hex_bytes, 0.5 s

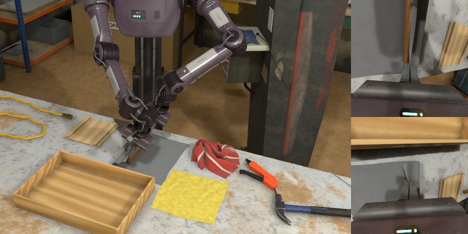R -149 1054 1418, -35 92 14, -86 -38 34, 2. L -79 1054 1597, -35 93 14, -86 -38 35, 2. Base. Camera 1114, 2 53 85, 100 -3 0

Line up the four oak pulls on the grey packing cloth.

7FF7B57D68197F67FD9A88017B07D680080080099E800800800
